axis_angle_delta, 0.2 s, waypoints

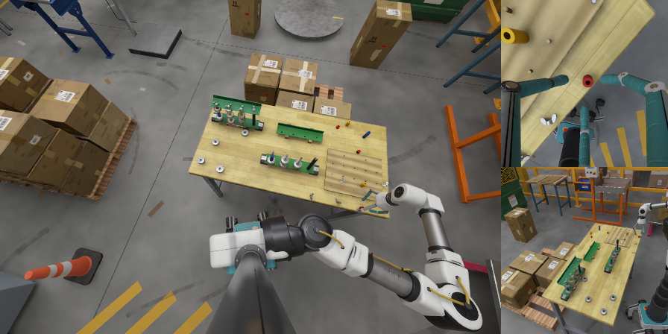R 110 -649 49, 1 1 -100, -97 22 -1, 59, tips 0 -36 200, 31 18 199, -31 18 200. Base. Camera 37 -20 1046, 36 -4 -93, -13 -99 -1

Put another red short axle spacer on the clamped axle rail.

position: -0.4 -0.5 -0.3; rotation: -0.88 0.48 0.01 0.3; thumb: 0.0 0.0 0.0; index: 0.0 -0.1 0.0; middle: 0.0 0.0 0.0
base: 0.0 0.0 0.0
